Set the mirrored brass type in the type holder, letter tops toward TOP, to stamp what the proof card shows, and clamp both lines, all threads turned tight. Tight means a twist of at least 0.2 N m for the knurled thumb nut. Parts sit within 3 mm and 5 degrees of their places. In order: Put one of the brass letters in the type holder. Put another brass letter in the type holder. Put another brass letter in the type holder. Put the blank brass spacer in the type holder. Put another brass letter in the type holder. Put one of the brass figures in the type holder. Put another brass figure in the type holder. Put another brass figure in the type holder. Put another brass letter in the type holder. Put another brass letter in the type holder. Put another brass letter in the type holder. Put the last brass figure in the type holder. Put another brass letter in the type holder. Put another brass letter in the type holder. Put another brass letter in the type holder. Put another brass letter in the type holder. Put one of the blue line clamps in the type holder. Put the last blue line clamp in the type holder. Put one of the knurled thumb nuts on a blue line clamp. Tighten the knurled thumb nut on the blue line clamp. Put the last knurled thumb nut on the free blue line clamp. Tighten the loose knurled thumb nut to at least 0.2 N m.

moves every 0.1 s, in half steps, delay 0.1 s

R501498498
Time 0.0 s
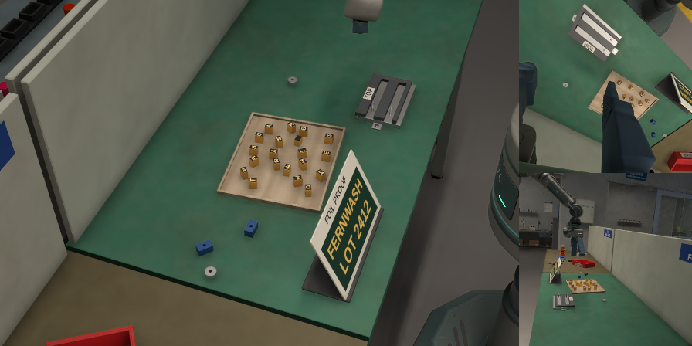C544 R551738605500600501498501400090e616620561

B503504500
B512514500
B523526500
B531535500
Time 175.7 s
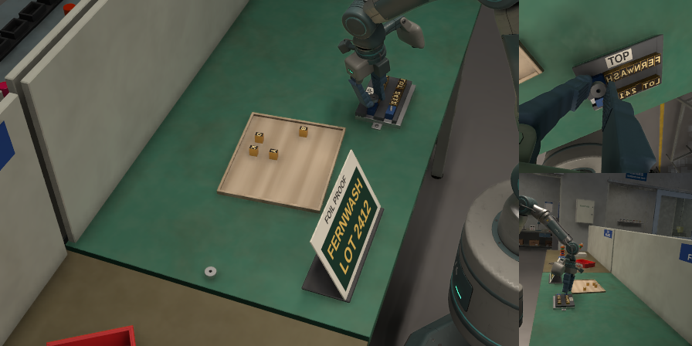C544 R565791612520597513581476554023e605672549

R502510499
R501508498
R501504498
hold
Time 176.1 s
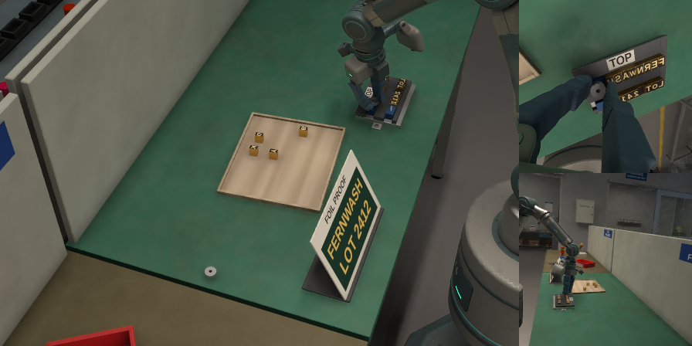C544 R565793612520597513581476554023e604673549

hold
R503500495501520502490
R504502493501544502500
R505502488500578500500
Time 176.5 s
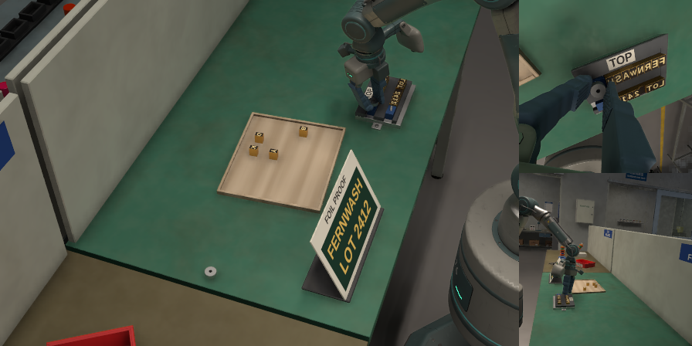C544 R565793611520597512585477546022e604673550

R505502486500606500500
R502502483500620500500
R498502484499624498500
R496500485499624498500
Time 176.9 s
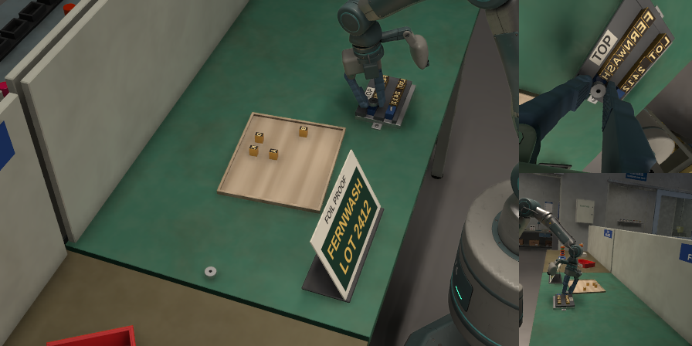C544 R566793609522597492591477466022e602676556

R492500486500624500500
R491500488500624500500
R487500491499624498500
R486500493499624498500
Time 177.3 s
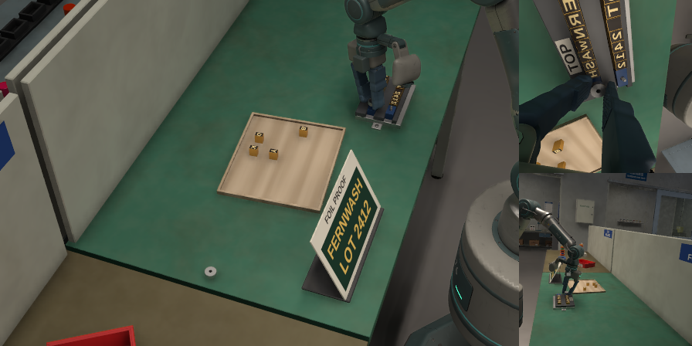C544 R564794607508597478532477408022e605676559

R485498498500624500500
R486498502500624500500
R486498504500622500500
R488498508500622500500
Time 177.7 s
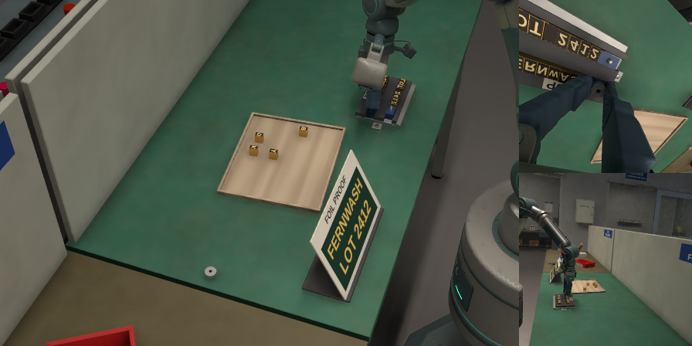C544 R561794607490597479458477412022e610674557

R490498509500622500500
R493500512500622500500
R495500514499620498500
R499500513499616498500
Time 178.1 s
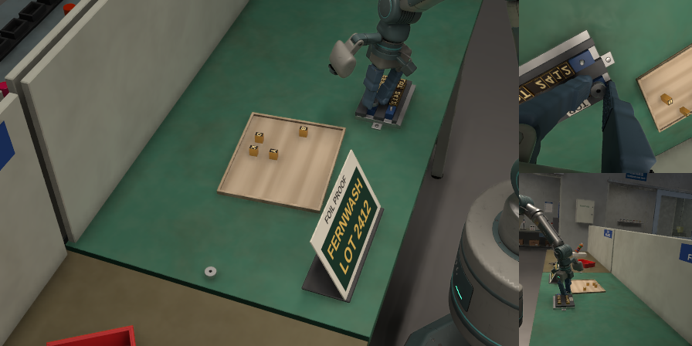C544 R559794609477597494406477477022e614670551

R501500512502610499500
R505500511502602499500
R506500509502596499500
R508500508500592500500
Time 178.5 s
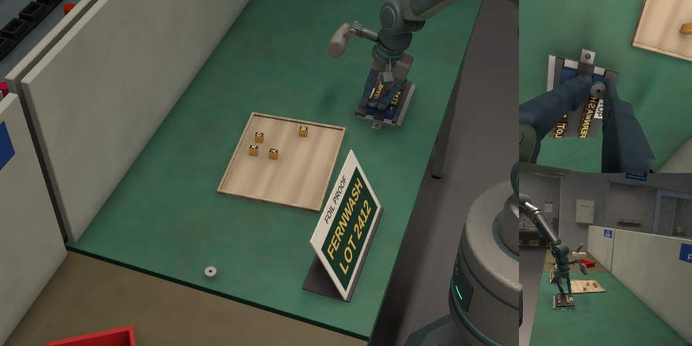C544 R560794612481597513421477556022e614668546

R510500506500590500500
R510500506500590500500
R511500503501592498500
R513500501501596498500
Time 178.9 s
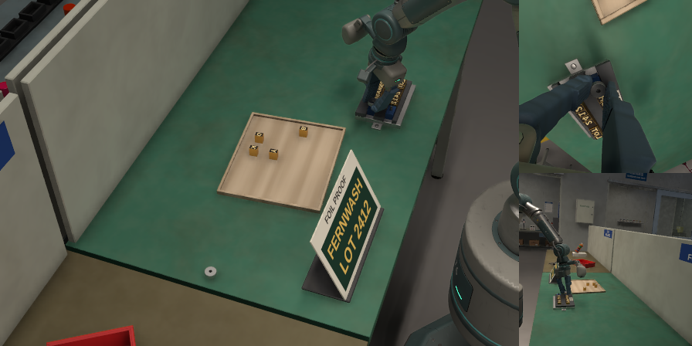C544 R561794613491597521464477590022e612668545

R513500501502598499500
R512500499502582499500
R510500497500560500500
R506500498500534500500
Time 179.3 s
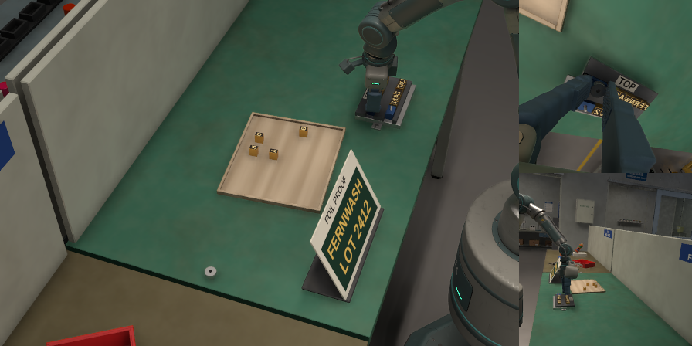C544 R563794613506597522524477594022e608670546

hold
hold
hold
R502500499502500499510
R502500499502500499505
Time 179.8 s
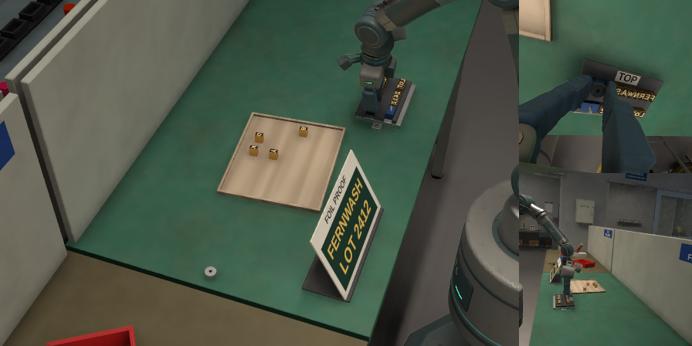C544 R564794613508597521533477591022e608670546

hold
hold
R501496498499492498500
R500488500499478498500
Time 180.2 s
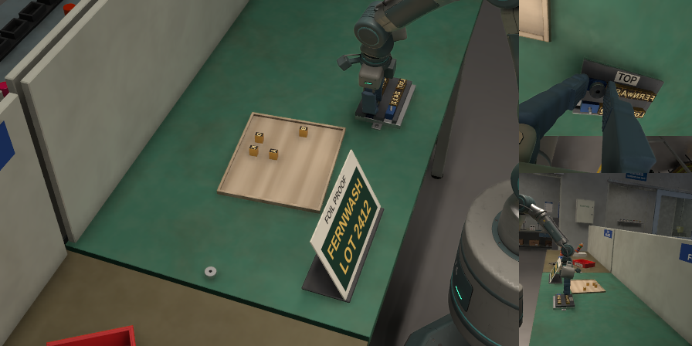C544 R564794613508597522533477591027e608670546

R496484501500454500500
R494484500501424502500
R491488498499406502500
R489492497499400502500
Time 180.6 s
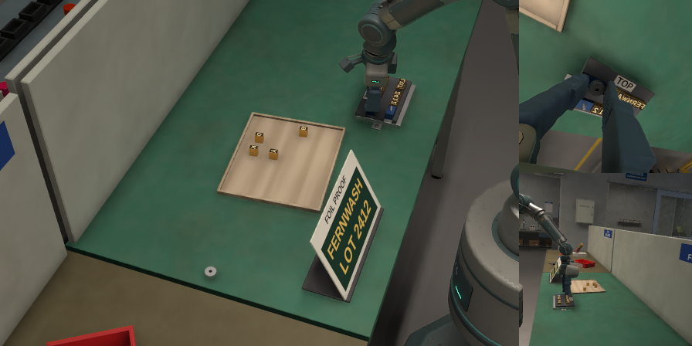C544 R562792613499597523494477597027e612668544

R490496494500402500500
R492498492501404502500
R492496492501404502500
R494496491499402502500
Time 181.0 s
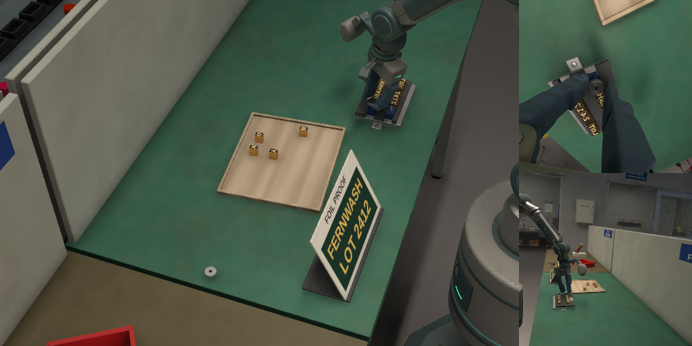C544 R560791612483597515427477565027e615668545

R494496487499398502500
R496498485499394502500
R500498484501390502500
R502496485501386502500
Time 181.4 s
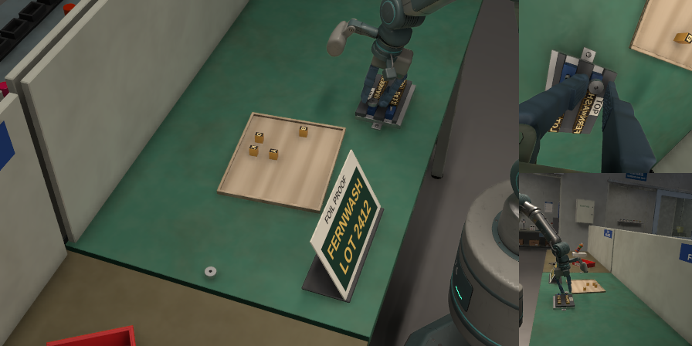C544 R559791610477597502403477508027e614669549

R506496484499386502500
R508498485498386501500
R511498487500384500500
R513498488501384502500
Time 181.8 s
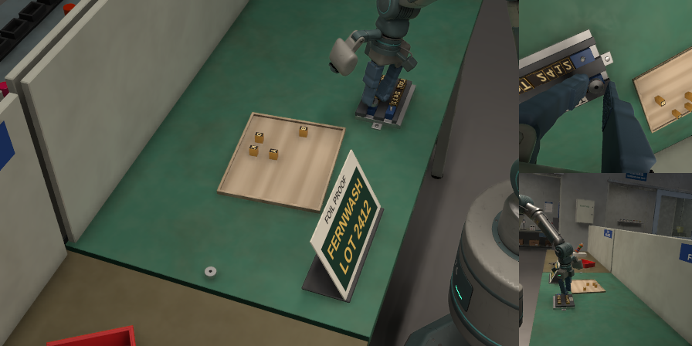C544 R560791607483597484428477434027e611672554

R514498492499386502500
R515498496498386501500
R516498498500386500500
R516498498500386500500
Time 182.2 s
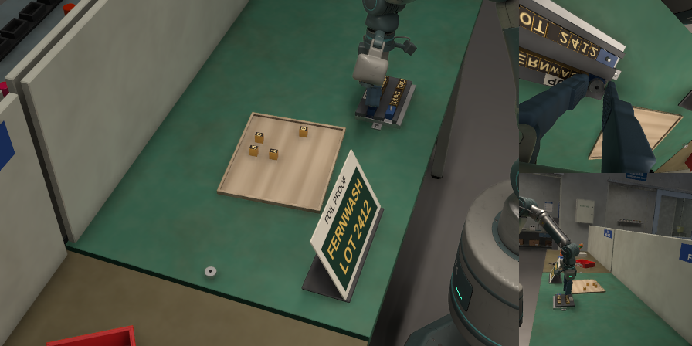C544 R562791606500597476501476403027e607675558

R517498502500386500500
R514498507500386500500
R513498509501386502500
R509498510501386502500
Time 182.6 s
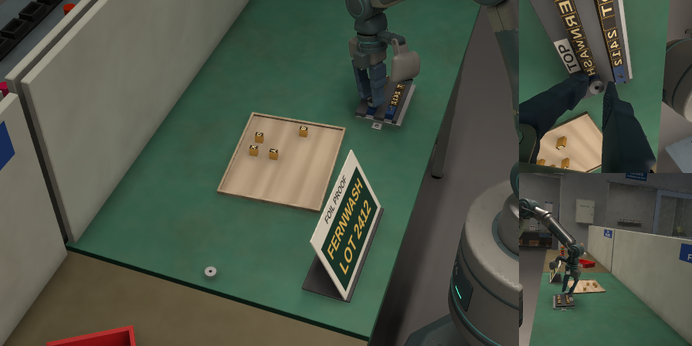C544 R565791607517597484572476435027e603676556

R507498511502386499500
R505498511502386499500
R501502512500386500500
R499506513501396502500
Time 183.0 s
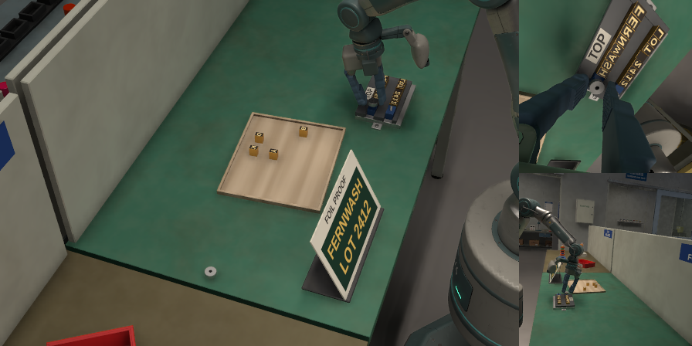C544 R566792610523597502597477509027e603674552

R498508507501422502500
R499504502500452500500
R498502499502478499500
hold
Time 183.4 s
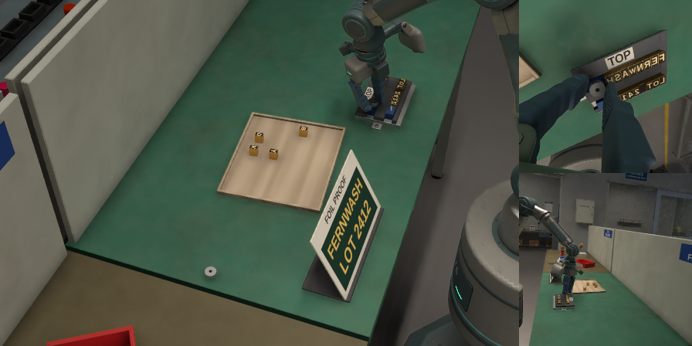C544 R565793612520597513580476555027e604673549

hold
R501498498500502500488
hold
hold
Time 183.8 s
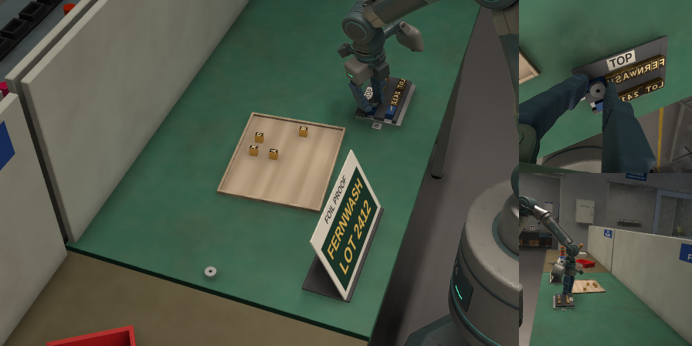C544 R565793612520597513580476555027e604672549

hold
hold
R501498498501516502500
R503500495501536502500
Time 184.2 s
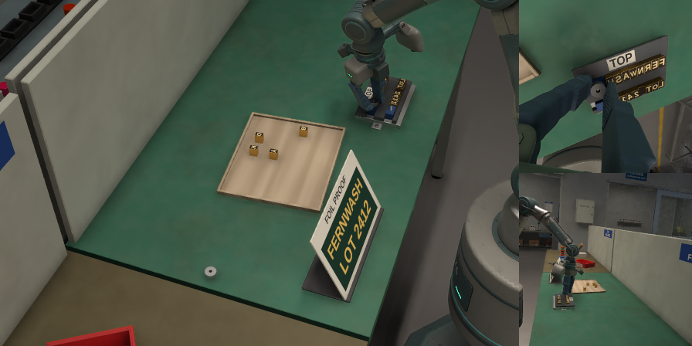C544 R565793612520597513582476552023e604673550

R504500491500568500490
R503500487500598500500
R502500485500616500500
R500500484500622500500
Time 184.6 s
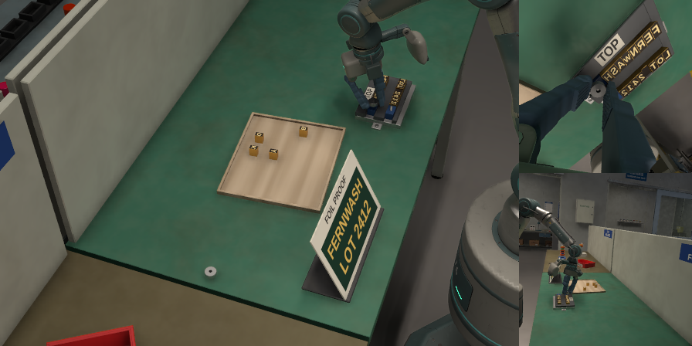C544 R566793610523597498597477494022e602675554

R496500485500624500500
R492498488499624498500
R491498488501624498500
R489498491501624498500
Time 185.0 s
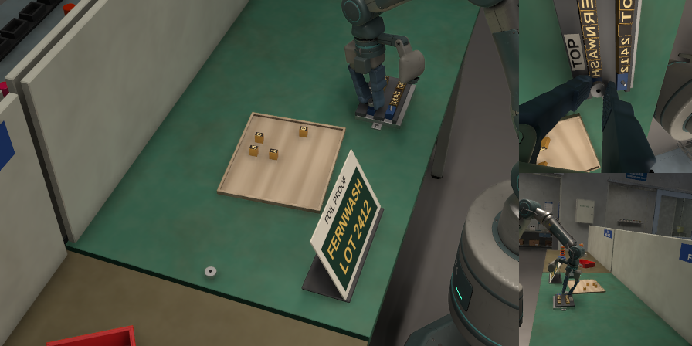C544 R565794607514597481556477421022e603677558

R488498493500624500500
R487498497500622500500
R485498500500622500500
R486498504500622500500
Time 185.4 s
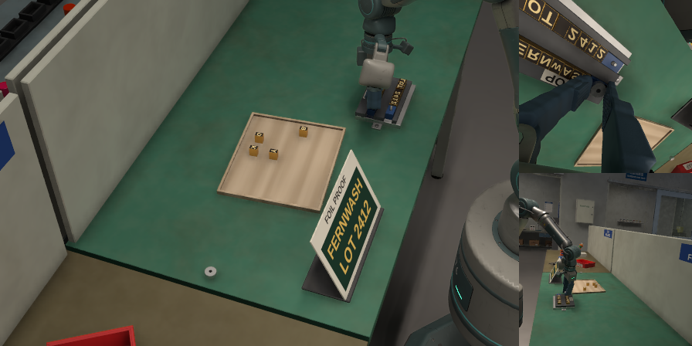C544 R561794607491597478464476410022e608675558

R489498507502622499500
R490498509501622498500
R492498510499622498500
R495498512500620500500
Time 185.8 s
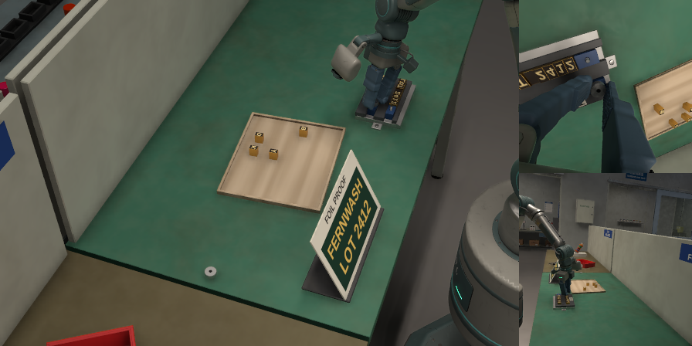C544 R560794608479597490411477461022e613671553

R499500513502616499500
R501500512501610498500
R505500511499604498500
R506500509500598500500
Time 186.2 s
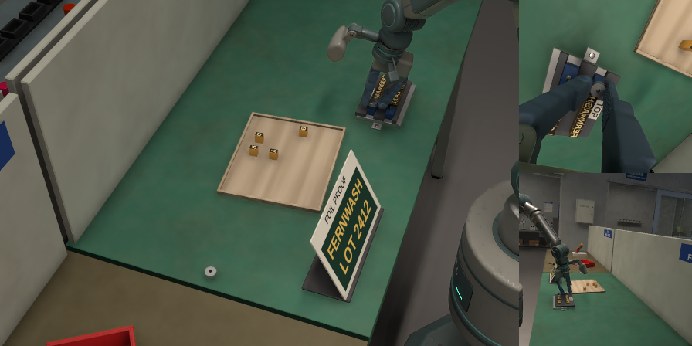C544 R560794611479597508410477537022e614669548

R506500509502592499500
R508500506502590499500
R509500504500590500500
R511500503500592500500
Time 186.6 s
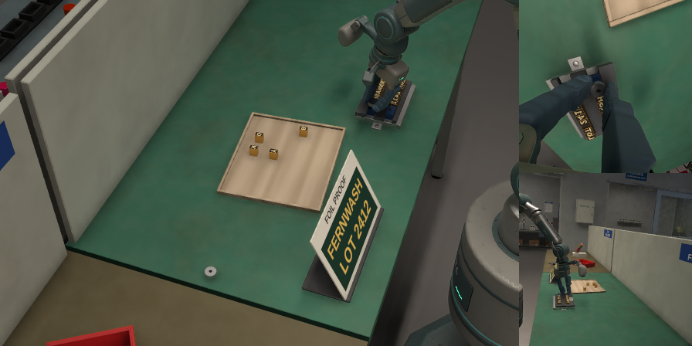C544 R561794613489597520452477585022e613668545

R511500501499596498500
R513500501501598498500
R512500499501588498500
R510500497502568499500
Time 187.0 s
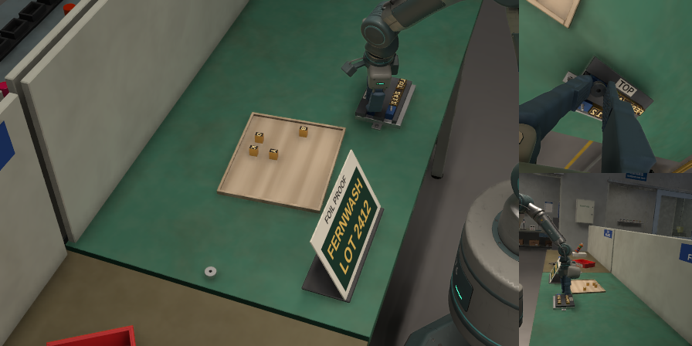C544 R563794613504597523515477596022e609669545

R506500498500542500500
R504500499500518500500
hold
hold
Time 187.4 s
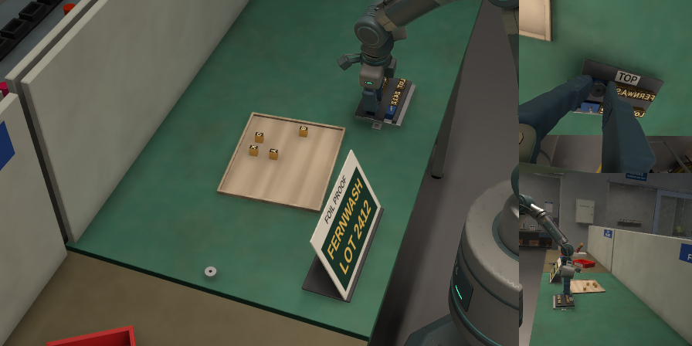C544 R564794613508597522533477591022e608670546

R502500499500500500510
R502500499500500500505
hold
hold
R501498498499494498500
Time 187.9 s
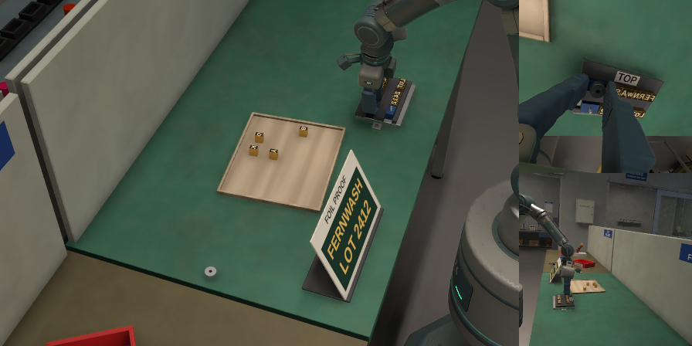C544 R564794613508597522534477591027e608670546

R502492499499482498500
R498488501500464500500
R494484502501434502500
R492488500501410502500
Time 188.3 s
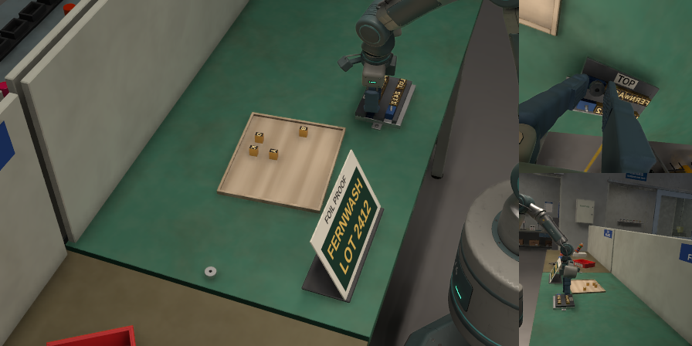C544 R563792613502597523508477597027e610669545

R491490498501400502500
R488494495501402502500
R490496492499404502500
R491498490499404502500
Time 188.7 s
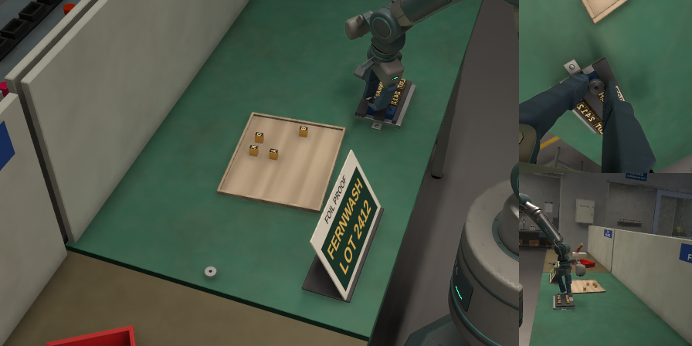C544 R560792613485597517437477575027e614668544

R493498489501402502500
R495498489501398502500
R496496486501396502500
R498496486499392502500
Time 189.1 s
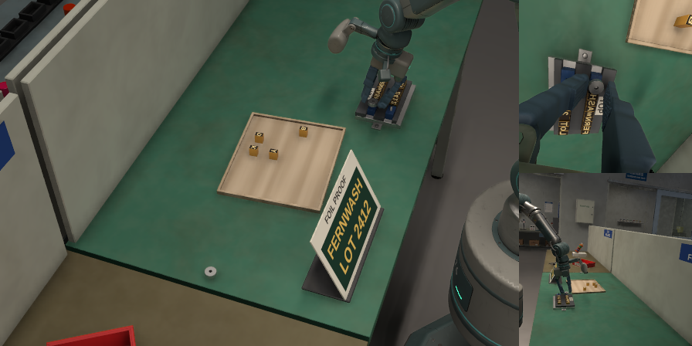C544 R559792611478597505405477523027e615668547

R502496483498388501500
R504496484500384500500
R508498483501384502500
R511498487499384502500
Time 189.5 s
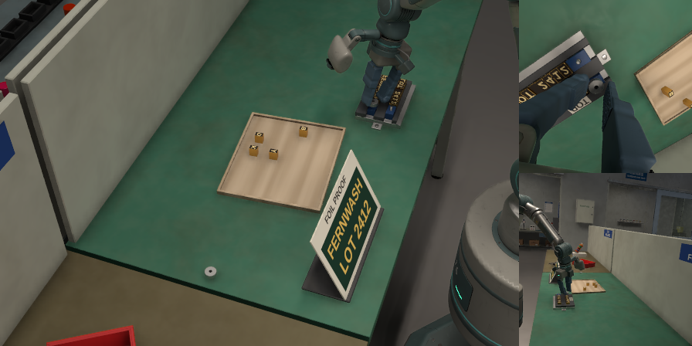C544 R559791608481597488419477446027e613671553

R511498489498386501500
R514498492500386500500
R516498491500386500500
R517498495498386501500
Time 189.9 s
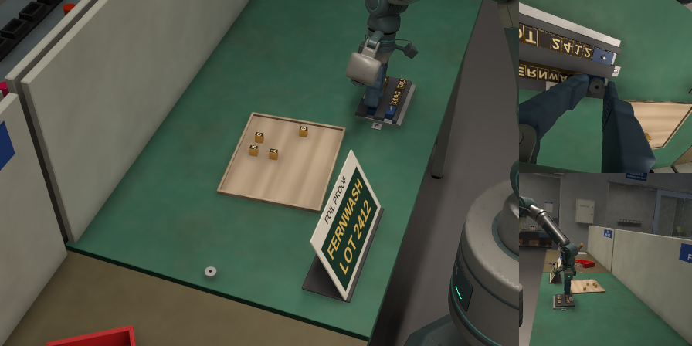C544 R562791606499597477494477403027e608674557

R515498500498386501500
R515498502501386502500
R516498504501386502500
R512496507500386500500
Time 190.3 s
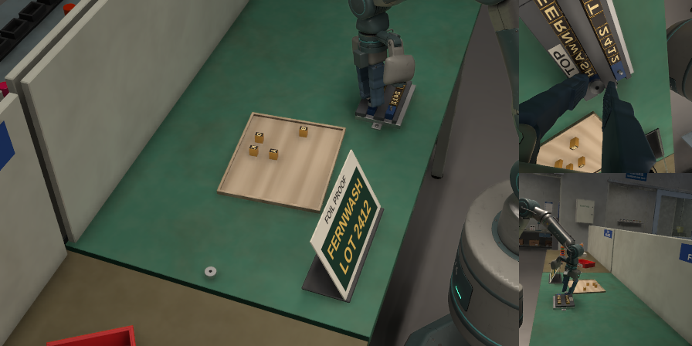C544 R565791607514597481560477423027e604676557

R509498510500386500500
R507498511500386500500
R508498512502386499500
R504502514502386501500
